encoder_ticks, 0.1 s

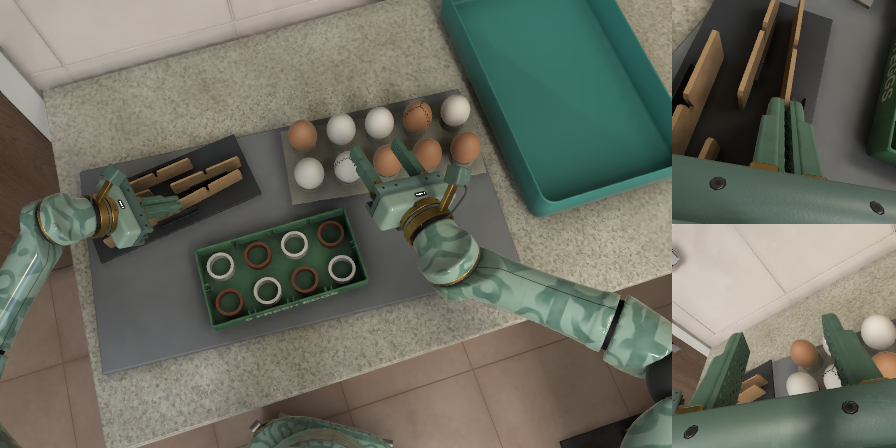R joints 88 29 -106 103 2 -41 -48, 567 20 254, 75 62 -22, 53 -77 -36, 60. L joints 9 53 -13 90 -106 61 -69, 481 360 58, 52 -54 -66, -72 -69 0, 3. Torso joints 526. Base. Camera 179 -11 1044, 32 8 -94, 23 -97 0
3044,2378,845,3221,2075,1586,1503,60,2154,2648,1904,3068,837,2741,1262,3,526,0,0,2048

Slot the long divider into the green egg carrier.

3047,2375,839,3222,2086,1582,1499,60,2156,2650,1904,3068,838,2743,1264,0,526,0,0,2048
